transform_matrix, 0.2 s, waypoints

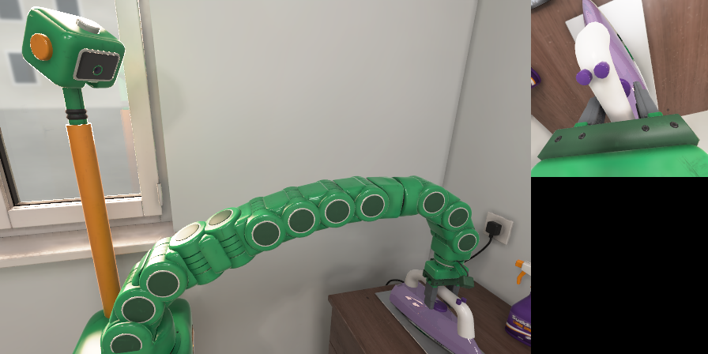R 858 -77 99, 0 0 -100, -99 13 0, 49. Camera 231 -617 674, 21 93 -29, 97 -22 0
matrix: -0.129 -0.992 -0.004 0.858 -0.992 0.129 -0.003 -0.077 0.004 0.003 -1.000 0.099; gripper: 0.049

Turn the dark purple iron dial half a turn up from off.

matrix: -0.128 -0.992 -0.004 0.858 -0.992 0.129 -0.003 -0.077 0.004 0.004 -1.000 0.108; gripper: 0.062
